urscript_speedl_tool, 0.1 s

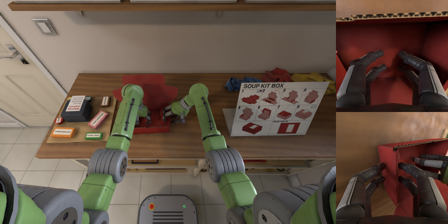R 4 685 435, -52 85 2, -85 -52 -2, 25, tips 19 -20 147, 18 21 147, -18 21 148, -18 -26 148. L -150 723 446, 2 100 7, -100 2 -1, 32, tips 19 21 147, 18 -27 148, -18 -21 147, -18 21 147. Base. Head 0 55. Camera 744, 0 82 57, 100 0 0

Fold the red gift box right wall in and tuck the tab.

speedl(in_tool([0.053, -0.033, 0.053, 0.02, 0.13, 0.02]), a=5) # right
rq_move(234) # right
set_thumb([0.000, 0.000, 0.000]) # right
set_index([0.000, -0.010, 0.005]) # right
set_middle([0.000, 0.000, 0.000]) # right
set_ring([0.000, 0.000, 0.000]) # right
speedl(in_tool([0.035, -0.010, 0.066, -0.05, -0.04, -0.04]), a=5) # left
rq_move(224) # left
set_thumb([0.000, 0.000, 0.000]) # left
set_index([0.000, 0.012, -0.004]) # left
set_middle([0.000, 0.000, 0.000]) # left
set_ring([0.000, 0.000, 0.000]) # left
set_base([0.000, 0.000, 0.00])
set_head([0.00, 0.00])
